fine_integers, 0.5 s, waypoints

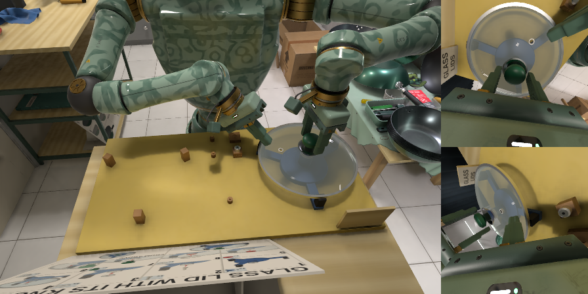R 410 149 87, 22 68 -70, -20 -67 -71, 0. L 439 251 122, 0 1 -100, -95 -30 0, 53. Base. Camera 885 71 573, -67 -5 -74, -6 100 -2
40980,14888,8680,-23267,3446,-1588,0,43938,25071,12191,-25253,18588,58,5309,0,0,0

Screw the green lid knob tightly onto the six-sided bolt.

41041,14809,8138,-23383,3492,-1522,44,43960,25078,12153,-31250,2564,-18,5308,8,-7,2
